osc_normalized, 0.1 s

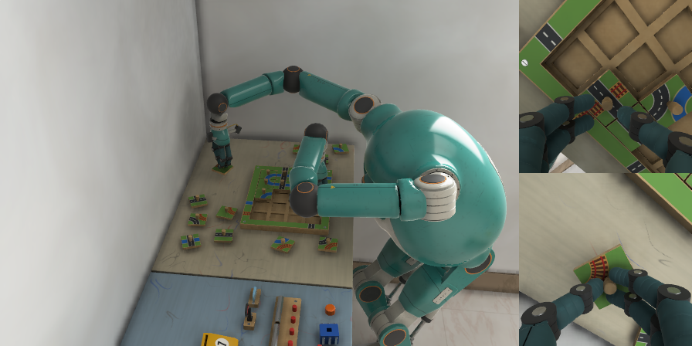R 553 -417 67, 0 0 -100, -34 94 0, 2, tips 0 -10 146, 12 12 147, -12 8 147. L 288 -156 60, 0 1 -100, 43 -90 -1, 22, tips 0 20 145, 12 -19 146, -12 -19 146. Base. Camera 755 1311 1199, -16 -81 -56, -98 21 -2

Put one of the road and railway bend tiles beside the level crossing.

[-0.075, 0.142, 0.014, -0.006, 0.011, -0.161, 1.00, 0.000, 0.000, 0.000, 0.000, 0.000, 0.000, 0.000, 0.000, 0.000, 0.003, 0.123, 0.016, 0.001, -0.001, 0.023, 0.57, 0.000, 0.000, 0.000, 0.000, 0.000, 0.000, 0.000, 0.000, 0.000, 0.000, 0.000, 0.000]
